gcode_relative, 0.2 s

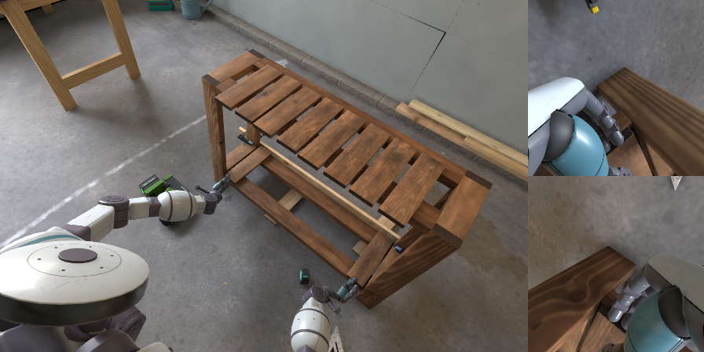R 988 -431 181, 98 -19 6, -1 -31 -95, 30, tips 21 33 153, 30 83 155, 6 83 155. L 990 428 183, 98 20 6, 0 -29 96, 30, tips 21 -33 153, 29 -84 155, 6 -84 154. Base. Camera 337 -342 1585, 47 36 -80, 67 -74 6

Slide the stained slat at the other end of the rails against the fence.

T1 G91 G1 X5.0 Y0.5 Z0.6 A0.0 B0.0 C0.0 S29.8
T2 G91 G1 X0.0 Y0.0 Z0.0 A0.0 B0.0 C0.0 S33.8
